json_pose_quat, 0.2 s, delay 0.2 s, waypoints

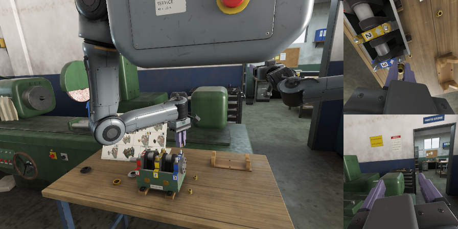R 535 -207 1333, 97 16 19, 14 -98 10, 80. L 352 147 1003, -1 0 -100, 85 -52 -1, 16. Base. Camera -401 -48 1370, 92 28 -28, 28 -96 -5
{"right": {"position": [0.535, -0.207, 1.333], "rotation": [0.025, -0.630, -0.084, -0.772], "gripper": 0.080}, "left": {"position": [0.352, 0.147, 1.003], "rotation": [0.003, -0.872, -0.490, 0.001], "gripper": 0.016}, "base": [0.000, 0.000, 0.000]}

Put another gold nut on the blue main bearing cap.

{"right": {"rotation": [0.022, -0.631, -0.086, -0.770]}, "left": {"position": [0.352, 0.149, 0.993], "rotation": [0.005, -0.869, -0.496, -0.001], "gripper": 0.000}}
